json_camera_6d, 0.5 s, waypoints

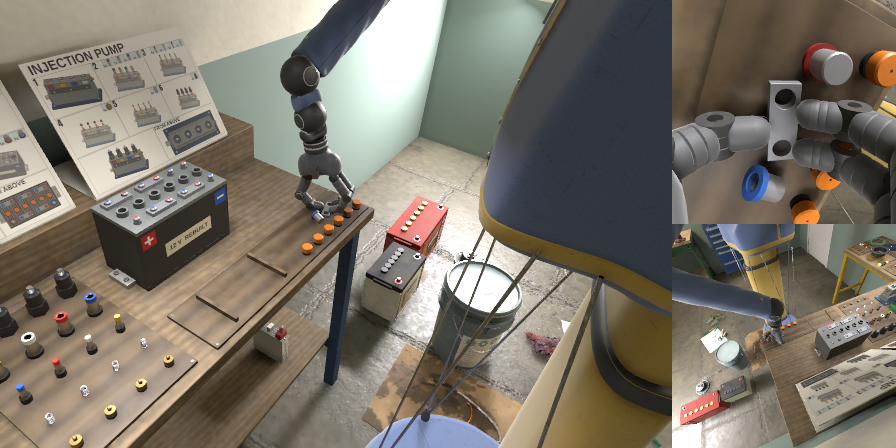R -22 -38 1248, 15 82 56, 96 2 -27, 15, tips 0 -20 158, 15 17 160, -15 17 160. Base. Camera 1565, 9 -79 -61
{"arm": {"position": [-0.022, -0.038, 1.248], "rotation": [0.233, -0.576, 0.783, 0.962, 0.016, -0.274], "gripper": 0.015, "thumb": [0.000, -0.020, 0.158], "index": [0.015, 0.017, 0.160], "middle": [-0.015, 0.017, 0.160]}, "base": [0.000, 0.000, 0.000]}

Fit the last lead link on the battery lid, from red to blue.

{"arm": {"position": [-0.103, -0.152, 1.129], "rotation": [0.343, -0.548, 0.763, 0.930, 0.085, -0.357], "gripper": 0.000, "thumb": [0.000, -0.016, 0.156], "index": [0.015, 0.014, 0.158], "middle": [-0.015, 0.013, 0.158]}, "base": [0.000, 0.000, 0.000]}
